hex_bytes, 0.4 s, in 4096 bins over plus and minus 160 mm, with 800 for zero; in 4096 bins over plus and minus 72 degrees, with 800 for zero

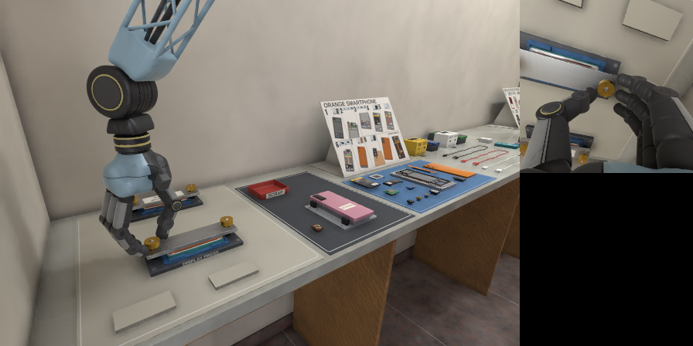R -227 299 483, 0 100 0, -70 0 -71, 31, tips 0 -29 175, 30 25 178, 0 26 178, -30 26 178. Base. Camera 358, 0 33 94, 100 1 0

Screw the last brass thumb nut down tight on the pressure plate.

83184D800802807354CB8800800800800800800800800800800800800800800800
